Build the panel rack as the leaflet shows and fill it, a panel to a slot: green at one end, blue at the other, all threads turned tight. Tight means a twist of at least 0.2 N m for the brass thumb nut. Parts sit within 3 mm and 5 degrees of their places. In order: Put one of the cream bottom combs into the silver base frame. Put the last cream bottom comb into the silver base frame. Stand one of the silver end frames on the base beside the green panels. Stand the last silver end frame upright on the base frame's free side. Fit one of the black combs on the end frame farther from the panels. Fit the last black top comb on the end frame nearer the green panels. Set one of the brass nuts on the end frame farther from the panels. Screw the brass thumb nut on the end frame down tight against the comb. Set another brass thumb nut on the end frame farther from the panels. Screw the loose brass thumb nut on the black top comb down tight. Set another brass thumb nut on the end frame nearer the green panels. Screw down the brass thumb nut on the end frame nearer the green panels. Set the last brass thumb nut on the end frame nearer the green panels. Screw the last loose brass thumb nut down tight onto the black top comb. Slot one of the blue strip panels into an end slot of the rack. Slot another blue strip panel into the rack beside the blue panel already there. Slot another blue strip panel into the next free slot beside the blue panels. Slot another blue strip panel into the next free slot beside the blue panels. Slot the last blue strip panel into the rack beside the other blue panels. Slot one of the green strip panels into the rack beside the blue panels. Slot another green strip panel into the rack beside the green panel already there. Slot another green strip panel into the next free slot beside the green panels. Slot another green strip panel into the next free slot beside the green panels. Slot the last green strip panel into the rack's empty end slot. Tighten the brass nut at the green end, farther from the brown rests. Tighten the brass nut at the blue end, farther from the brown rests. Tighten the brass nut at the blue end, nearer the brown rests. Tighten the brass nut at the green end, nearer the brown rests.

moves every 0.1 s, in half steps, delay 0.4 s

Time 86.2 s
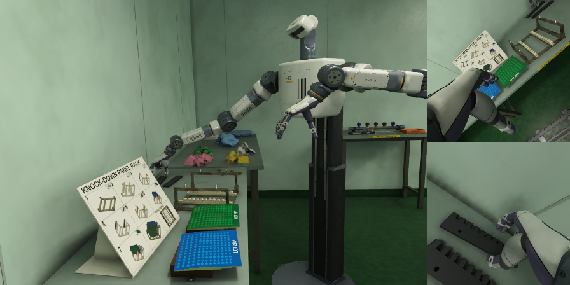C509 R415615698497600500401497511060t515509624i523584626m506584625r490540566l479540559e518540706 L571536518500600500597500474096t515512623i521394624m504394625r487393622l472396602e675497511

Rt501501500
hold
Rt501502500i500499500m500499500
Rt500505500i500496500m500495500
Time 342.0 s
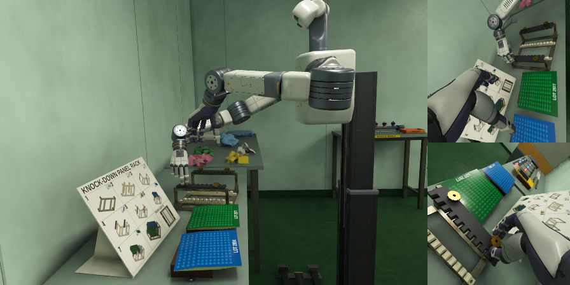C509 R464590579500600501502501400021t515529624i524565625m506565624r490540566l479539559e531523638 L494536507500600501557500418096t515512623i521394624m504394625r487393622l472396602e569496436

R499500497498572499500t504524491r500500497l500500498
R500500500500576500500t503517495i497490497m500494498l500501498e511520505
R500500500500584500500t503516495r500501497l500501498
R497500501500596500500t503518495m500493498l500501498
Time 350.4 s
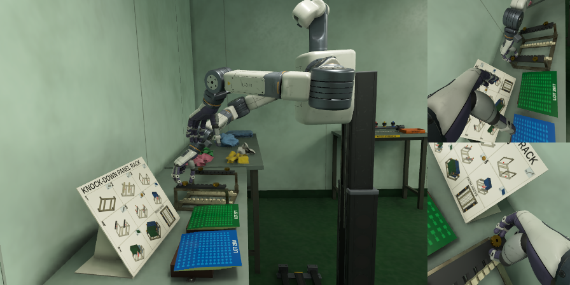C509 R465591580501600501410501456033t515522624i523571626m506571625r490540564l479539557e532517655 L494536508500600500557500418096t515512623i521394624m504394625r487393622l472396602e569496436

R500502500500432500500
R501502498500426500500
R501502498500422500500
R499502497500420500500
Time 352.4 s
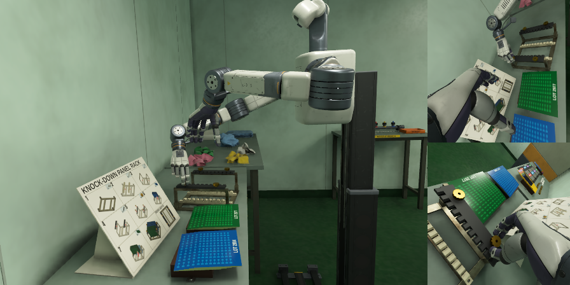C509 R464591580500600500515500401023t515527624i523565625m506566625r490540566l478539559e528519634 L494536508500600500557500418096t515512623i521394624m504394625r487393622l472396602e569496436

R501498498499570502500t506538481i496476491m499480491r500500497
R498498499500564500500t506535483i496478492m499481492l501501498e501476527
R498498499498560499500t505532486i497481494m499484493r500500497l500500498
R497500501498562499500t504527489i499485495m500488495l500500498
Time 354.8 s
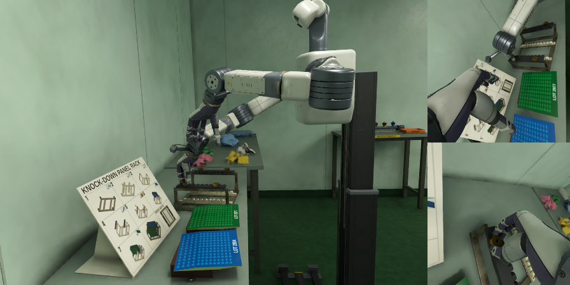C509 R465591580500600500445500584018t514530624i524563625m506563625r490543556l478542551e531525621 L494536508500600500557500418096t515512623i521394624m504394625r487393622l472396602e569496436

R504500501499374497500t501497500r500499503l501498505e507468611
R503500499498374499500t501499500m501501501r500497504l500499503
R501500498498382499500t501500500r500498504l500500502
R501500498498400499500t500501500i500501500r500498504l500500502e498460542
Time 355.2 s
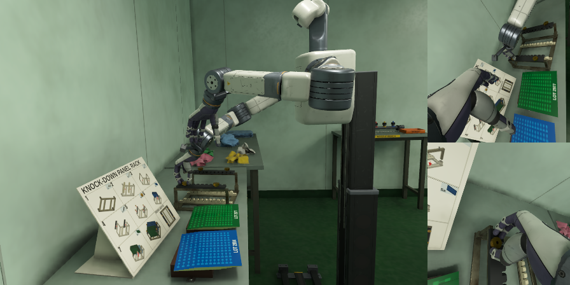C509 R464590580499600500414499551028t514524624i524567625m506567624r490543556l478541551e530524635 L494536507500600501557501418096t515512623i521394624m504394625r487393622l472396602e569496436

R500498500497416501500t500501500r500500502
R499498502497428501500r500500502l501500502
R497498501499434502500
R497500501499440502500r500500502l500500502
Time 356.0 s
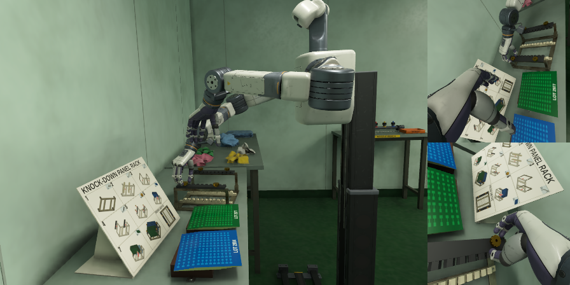C509 R464590580500600501433501426033t515523624i524571625m507571625r490540565l479539558e530512656 L494536508500600500557500418096t515512623i521394624m504394625r487393622l472396602e569497436

R500502500500422500500
R501502498499432502500
R502500497499460502500
hold
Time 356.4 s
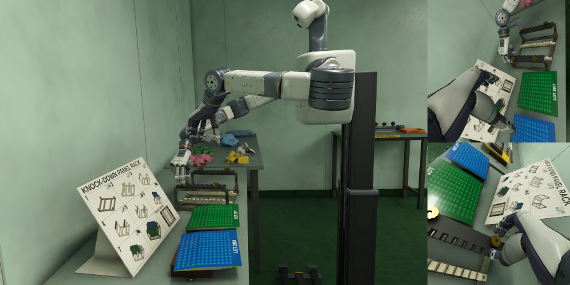C509 R464591580500600500471500404033t515523624i524571625m507571625r490540566l478539559e530518650 L494536508500600500557500418096t515512623i521394624m504394625r487393622l472396602e569497436

hold
hold
hold
hold
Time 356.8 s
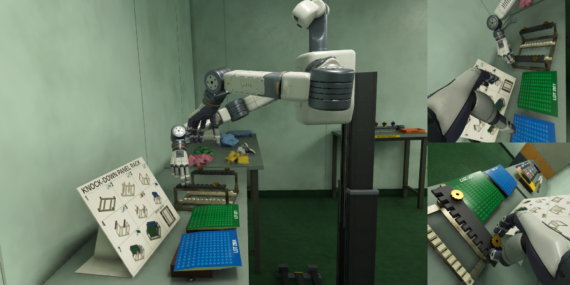C509 R464591579500600499514499401033t515523624i524571625m507571625r490540566l478539559e528519634 L493536508500600500557500418096t515512623i521394624m504394625r487393622l472396602e569497436

Rt500504500i500496500m500495500
R500502500500498500500
Rt500504500i500496500m500494500
R500500500500504500500t500504500i500496500m500496500
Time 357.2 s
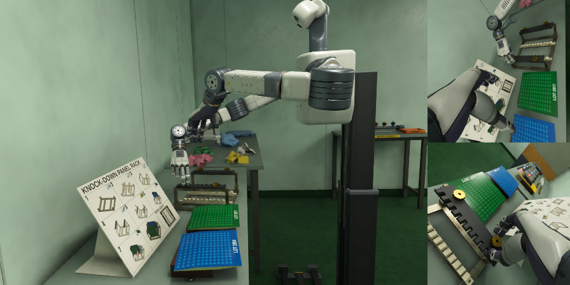C509 R464591580500600500515500401033t515523624i524571625m507571625r490540566l478539559e528519634 L494536508500600500557500418096t515512623i521394624m504394625r487393622l472396602e569497436

R497500501503528499500i500496500
R499500502503552499500t501507498i499497499m499496498e512500578
R501500503500570500500t502521493i498491497m499489495r500500498l501500498
R502500501499580502500t504530488i497486495m499485493r500500497
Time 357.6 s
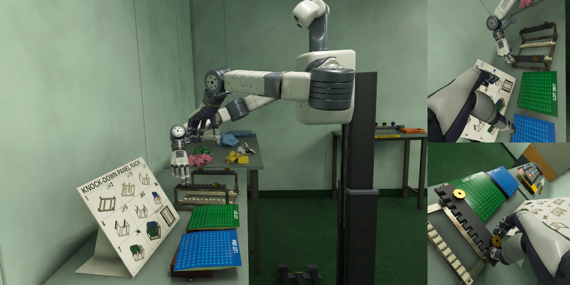C509 R464591580500600500516500401025t515526624i524567625m507566626r490540566l478539559e528519633 L494536508500600500557500418096t515512623i521394624m504394625r487393622l472396602e569497436

R501498498497576501500t503527490m500487494l501501497e506472562
R501498498497570501500t503528489i498485495m500486494r500500497
R499498497498562499500t504530487i498484494m499485493r500500497l500500498
R501498498500558500500t504528489i498486495m499486494r500500497l500500498
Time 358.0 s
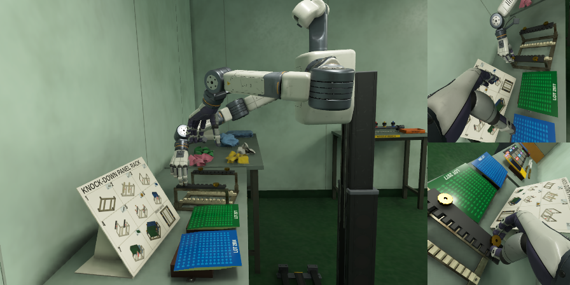C509 R464591580500600501486501401019t515529624i524565625m506563625r490540566l479539559e530519645 L494536508500600501557501418096t515512623i521394624m504394625r487393622l472396602e569496436

R500500500500558500500t503525490i498487495m499487494r500500497l500500498e498488506
R500500500500564500500t503522492i498488496m500488495r500500497l500501498
R500500500498578499500t503520493i498490497m500490496l500501498e510538492
R498498499500592500500r499501498l500501498
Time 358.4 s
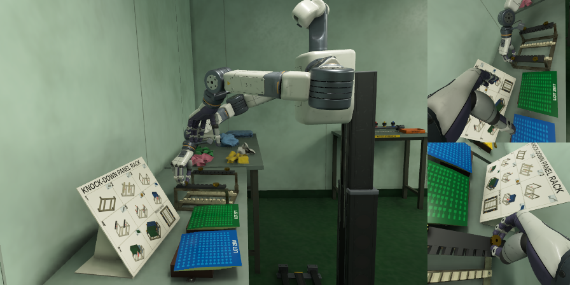C509 R464591580500600501441500419018t515531623i524564625m506563625r491540562l479540556e530512655 L494536508500600500557500418096t515512623i521394624m504394625r487393622l472396602e569496436

R497500501500606500500t503522492i498489496m500489495
R497500501502616501500t503521492l500501499e497540430
R497498501502620501500t502521493r500501499l500501499
R497498501502622501500t503522492
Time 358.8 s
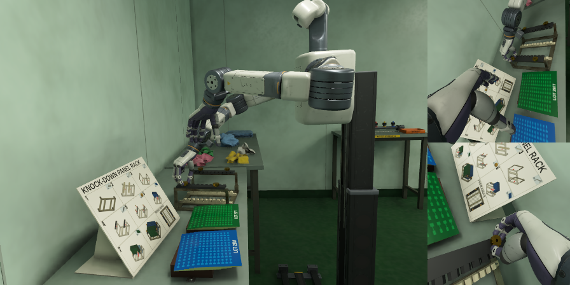C509 R464591580501600500412501452018t514530623i524564625m505563625r491540558l479541553e530513655 L494536508500600500557500418096t515512623i521394624m504394625r487393622l472396602e569496436

R496500502503620499500t503525491m500489495r500502499e494512377
R498498503503612499500t504526490
R498498503503574499500i499489497e498492414
hold
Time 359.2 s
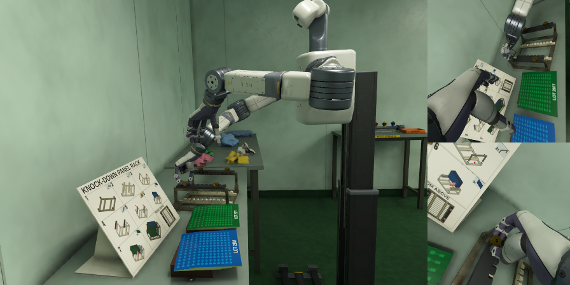C509 R464591580500600499403501525018t514530624i523564624m505562625r490541557l478542551e531522643 L494536508500600500557500418096t515512623i521394624m504394625r487393622l472396602e569496436

R499498504501508498500
hold
Rt505523492i498491497m500490496
Rt505521493i498492497m500491496
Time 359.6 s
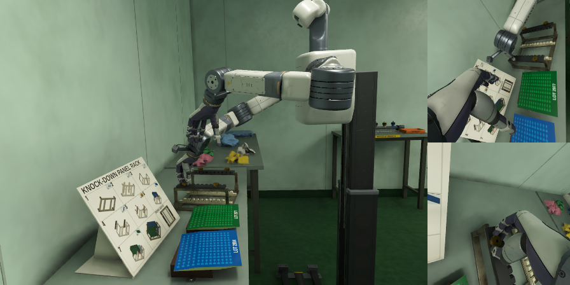C509 R464591579500600500443500582018t513530623i524563624m505562625r490543556l478542551e530524622 L494536507500600500557500418096t515512623i521394624m504394625r487393622l472396602e569496436

R497500501500498500500t502510497i499496499m500495498
R498500503500492500500t499500500i501500500m500500499
R498498503501460498500t500498500i500502500m500502500
R496498502501416498500t500497500i500504500m500505500e496490591
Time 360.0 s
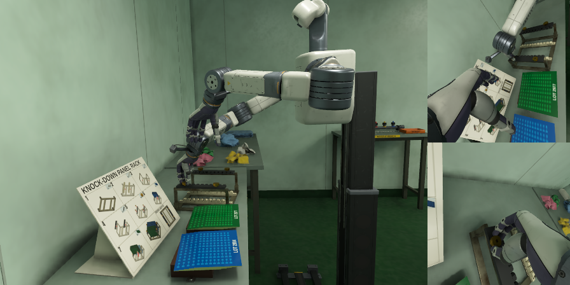C509 R464591580500600500445500584018t513530624i524563625m506562625r490543556l478542551e530523621 L494536508500600500557500418096t515512623i521394624m504394625r487393622l472396602e569496436

R498498503499386497500t501496500i500506500m500507500r500499502l500499502
R502500504499376497500t501496500m500506500r500499504e503474620
R503500502498374499500t501497500r500497505l501498505
R503500499498376499500t501499500i499502500r500499506l500499503e506462587
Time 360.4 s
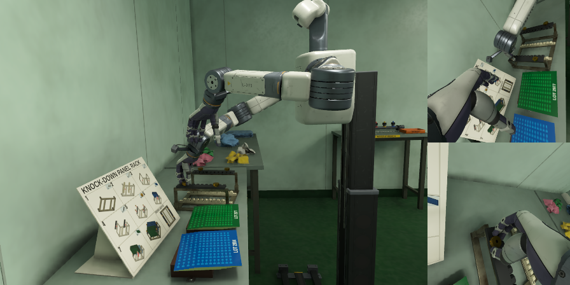C509 R464591579500600500437500577022t513527624i525564625m506564625r490543556l478542551e530523624 L494536508500600501557501418096t515512623i521394624m504394625r487393622l472396602e569496436

R503500499498388499500m501500500l501498503
R501498498498404499500r500501503l501498503
R500500500498420499500r500500502l501499503
R497498501497432501500r500500502e492472504
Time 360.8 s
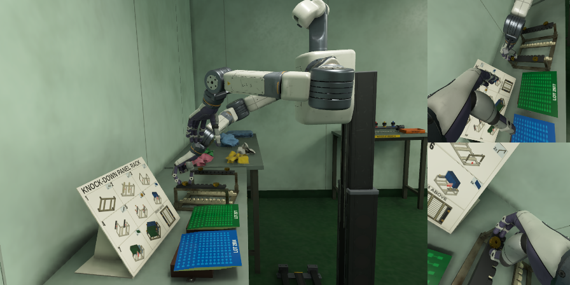C509 R464591580500600501400500507033t514522624i525570625m506571625r490541560l478541554e530519647 L494536508500600500557500418096t515512623i521394624m504394625r487393622l472396602e569496436

R496498502497440501500i500500501
R497498501499442502500l500501501
R498500499499440502500
R501502498500434500500l500500501e510552471
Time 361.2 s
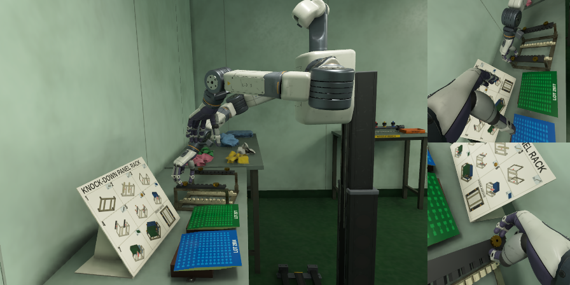C509 R465591580501600501419501442034t515522624i524571625m507571625r490541565l479538558e530512655 L494536508500600500557500418096t515512623i521394624m504394625r487393622l472396602e569496436

R501502498500426500500
R503504499500422500500
R498502499500420500500
R501502498500432500500
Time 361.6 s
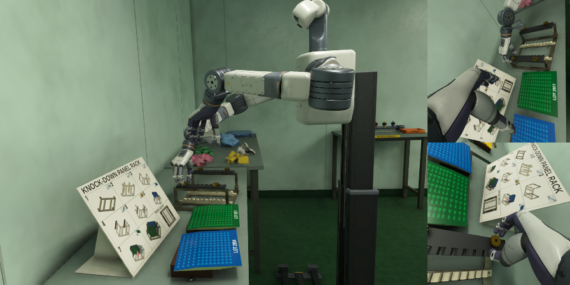C509 R464591580500600501449500414034t515522624i524571626m507571625r490540566l479539559e530513654 L494536508500600500557500418096t515512623i521394624m504394625r487393622l472396602e569497436

R501500498500462500500
R502500501500486500500
hold
hold
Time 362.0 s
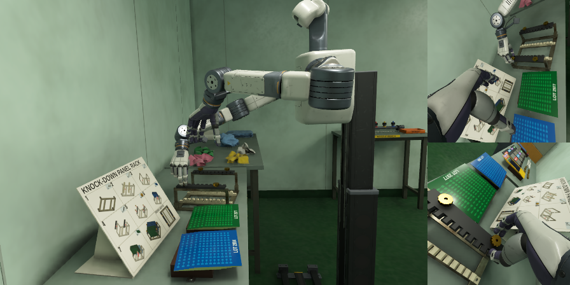C509 R464591580500600501498501400034t515522624i523571626m507571625r490540566l479539560e529519640 L494536508500600500557500418096t515512623i521394624m504394625r487393622l472396602e569496436

R499500502
hold
Rt500504501i500494500m500496501
hold
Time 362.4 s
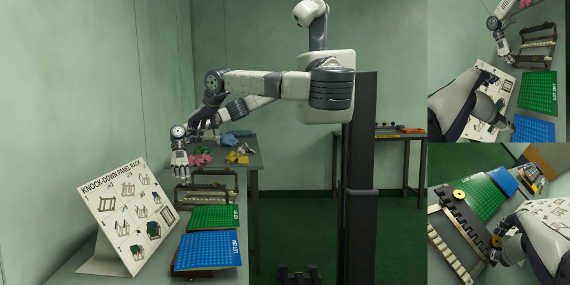C509 R464591579500600500516500401034t515522624i523571626m507571625r490540566l479539560e528519632 L494536508500600500557500418096t515512623i521394624m504394625r487393622l472396602e569496436

R499500502t500504500i500493499m500495500
Rt500506500i500496500m500495500
R499500502502510501500t501509498i500495499m500495498r500500499l500500499
R497500501502534501500t502522493i498489497m499491496r500500497l500500498
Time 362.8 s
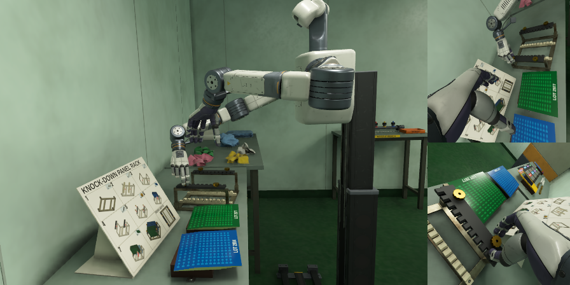C509 R464591579500600500516500401032t515523624i524570626m507570625r490540566l479539560e528519632 L494536508500600500557500418096t515512623i521394624m504394625r487393622l472396602e569496436

R499500502500558500500t503527489i498485494m499488494l501500497e514504589
R501500503499574502500t502523491i498486495m499490495r500500497
R501500503499578502500t503524491i497484494m500488495r500500497l501501497
R500498500497574501500t503526490i497483494m500487495r500500497
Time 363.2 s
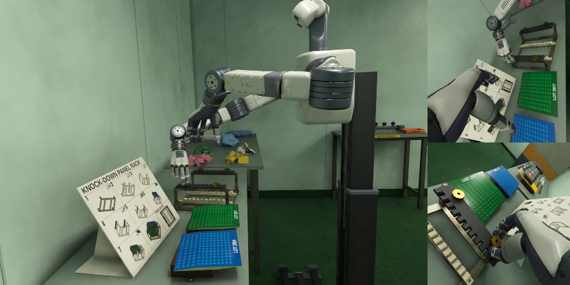C509 R464591580500600501513500401021t515528625i524564626m507564625r490540566l479539560e528519633 L494536508500600500557500418096t515512623i521394624m504394625r487393622l472396602e569496436

R498498499498568499500i497484495m500488496r500500497l500500498
R498500499500562500500t503524491i497486495m499489496r500500497l500500498e490458518
R498500499500560500500t503521493i497488496m499491496l500500498
R500500500500560500500t503517495i498490497m499493497r500501498l500501498
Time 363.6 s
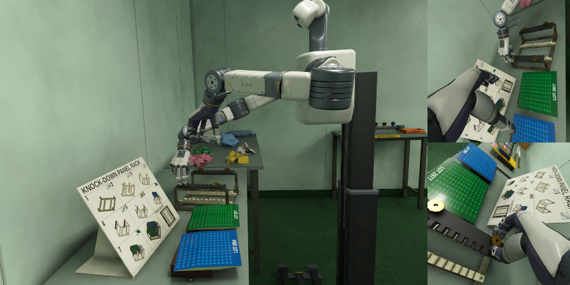C509 R464591580500600501469501405018t515530624i524563625m506563624r490540562l479539556e531518650 L494536508500600500557500418096t515512623i521394624m504394625r487393622l472396602e569496436

R500500500500566500500t503514496i498492497m500495498l500501498e507522500
R497500501500582500500t502512497i498492498r499501498e516548491
R497500501500596500500t502511497i499493498m500496499r499501499l500501499
R497500501500608500500t503514496i499491497m500495498
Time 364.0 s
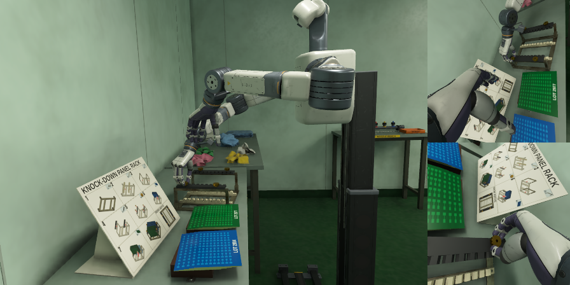C509 R464591580500600501431500428018t514530624i524563625m506563625r490540559l479540553e530511655 L494536508500600501557500418096t515512623i521394624m504394625r487393622l472396602e569496436

R497500501500616500500r500502499
R497500501502620501500i498492498e493528403
R497500501502620501500t503516495
R498500499503618499500t503518495e492504376
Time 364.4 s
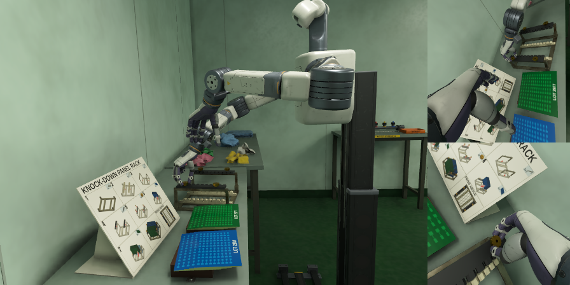C509 R464591580501600500404501473019t514529624i524563625m506563625r490541557l478541551e532518653 L494536508500600500557500418096t515512623i521394624m504394625r487393622l472396602e569496436

R500500500501602498500t504517496
R500500500501562498500t504516496
Rt504515496m500496499
R501500503t504514497i499493498
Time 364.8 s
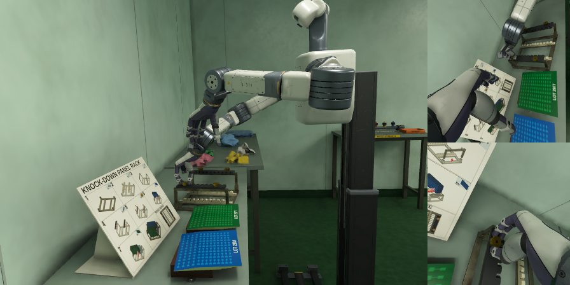C509 R464591580500600499413500550019t514528624i524562625m506562624r490543556l478541551e531525636 L494536508500600500557500418096t515512623i521394624m504394625r487393622l472396602e569496436

Rt504513497m500496499
Rt504512497i499494498m500497499
Rt503509498i499495498m500498499
R498500499500496500500t501503499i499498499m500499499
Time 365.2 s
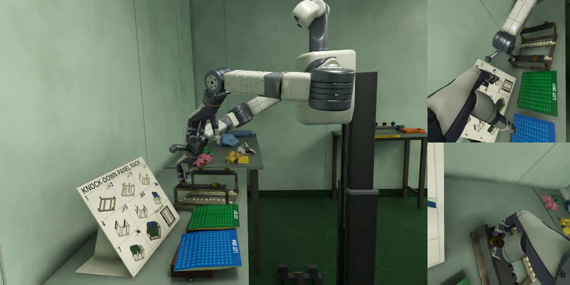C509 R464591579500600499445500584019t514528624i524562626m506563625r490543556l478541551e531525621 L494536507500600501557500418096t515512623i521394624m504394625r487393622l472396602e569497436

R499500502500486500500t500499500i500501500m500501500
R497500501500448500500t500497500i500503500m500503500e495494560
R497498501500406500500t500496500i500505500m500505500
R501498503500382500500t500495500i500508500m500507500r500500503l501498502e500480624
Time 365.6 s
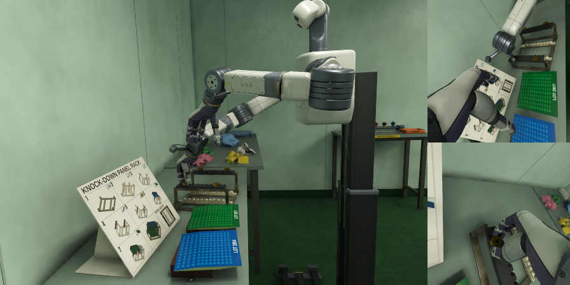C509 R464591580500600500445501584019t514528625i524562625m507563625r490543556l478541551e531525621 L494536508500600500557500418096t515512623i521394624m504394625r487393622l472396602e569497436

R503500502500374500500t501496500i500506500m500505500r500497506l500498505
R503500499498374499500t501499500i500503500r500499504l500498505e508468602
R504500498498376499500t501501500r500499505
R501498498498392499500r500499505l501500502
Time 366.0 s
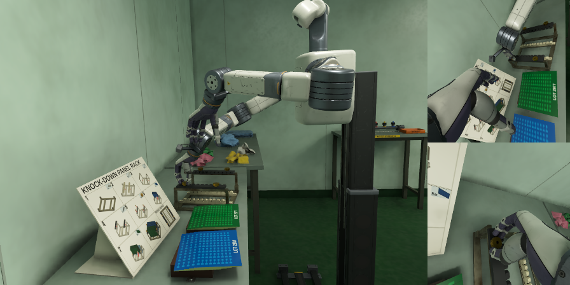C509 R464591579500600500421500562026t514524625i524566625m507566625r490543556l478541551e530524631 L494536507500600501557501418096t515512623i521394624m504394625r487393622l472396602e569497436

R501500498498408499500r500498503l501500502e496462531
R498500499497422501500r500500502
R497498501497432501500r500500501l500500502
R497498501497438501500
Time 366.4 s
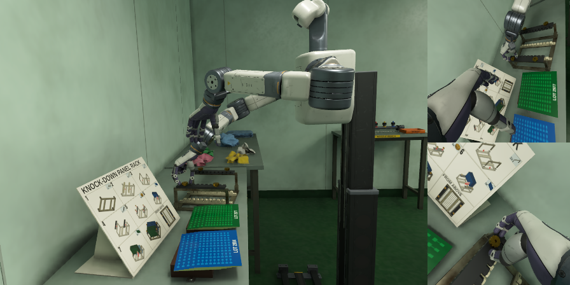C509 R464591580501600501402501481034t515522625i524571625m507571625r490541562l478539556e531518652 L494536508500600500557500418096t515512623i521394624m504394625r487393622l472396602e569496436

R500500500499440502500
R501500498499438502500
R501502498500434500500
R501502498500428500500
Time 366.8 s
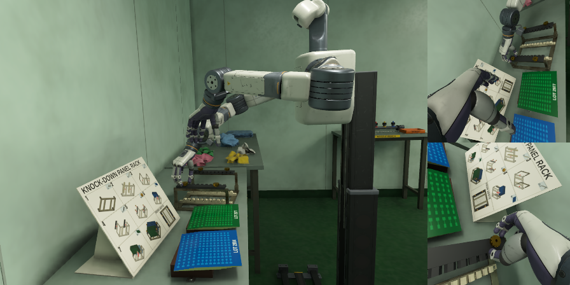C509 R464591580501600501428501431033t515523625i524571625m507571625r490540566l479539558e530512655 L494536508500600500557500418096t515512623i521394624m504394625r487393622l472396602e569497436

R501502498500422500500
R498502499500420500500
R501500498500438500500
R501500498500468500500
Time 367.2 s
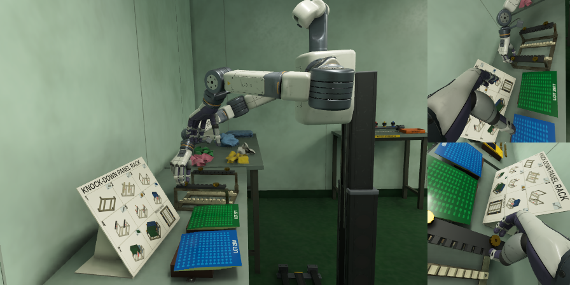C509 R464591580500600501463501407033t515523625i524571625m507571625r490540566l478539559e530517652 L494536508500600500557500418096t515512623i521394624m504394625r487393622l472396602e569497436

hold
R501500503
hold
hold
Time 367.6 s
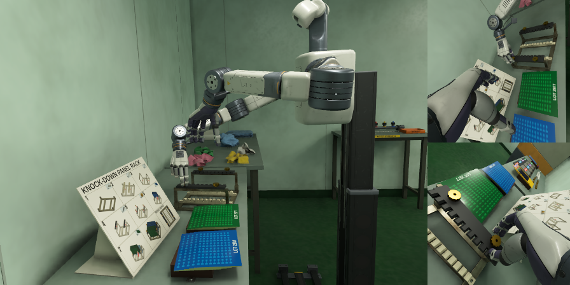C509 R464591579500600500512500401033t515523625i524571625m507571625r490540566l478539559e528519635 L494536508500600500557500418096t515512623i521394624m504394625r487393622l472396602e569497436

Rt500506500i500495500m500496500
hold
Rt500505500i500495500m500495500
R501500503500504500500t500504500i500495500m500495500
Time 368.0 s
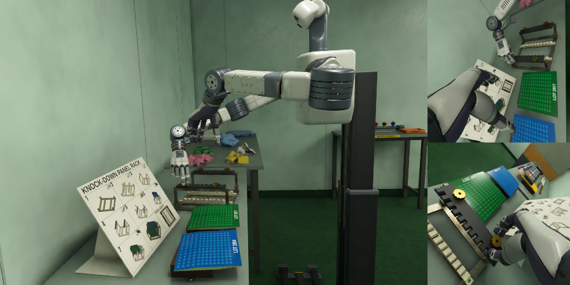C509 R464591580500600500516500401033t515523625i524571625m507571625r490540566l478539559e528519633 L494536508500600500557500418096t515512623i521394624m504394625r487393622l472396602e569497436

R499500502500526500500t500501500i500499500m499500500e506498548
R499502502500552500500t501518494i499492497m499494497r500500499l500500499
R501500503500570500500t504532487i497485495m499487494r500500497l501500497
R502500501499580502500t504527489i497486495m500488495
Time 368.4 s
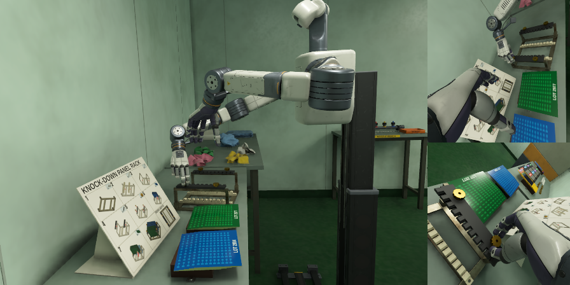C509 R464591580500600500516500401024t515528625i524566625m507567625r490540566l478539559e528519633 L494536508500600501557500418096t515512623i521394624m504394625r487393622l472396602e569497436

R500498500499578502500t504525490i497485495r500500497l501501497
R498498499497570501500i498484495r500500497
R498498499498562499500t503526490m500488496r500500497l501501498
R498498499500558500500t503525491r500500497l500500498
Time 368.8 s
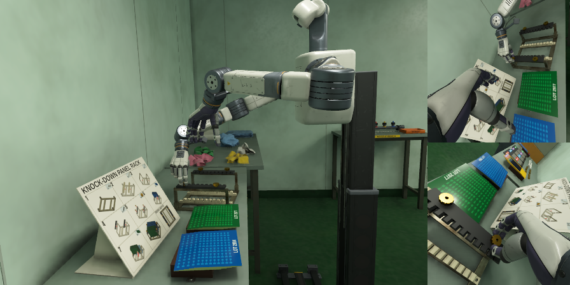C509 R464591580500600501486501401018t514532624i524565625m506565624r490540565l479539558e530519645 L494536508500600501557500418096t515512623i521394624m504394625r487393622l472396602e569496436

R498500499500560500500t503523491i497486495m499490496r500500497l500500498
R498500499500564500500t502520493i497489497m499491497l500500498
R498500499500574500500t502518494i498490497m500493497r500501498l500501498
R497500501500584500500t502516495i498491497m500494498
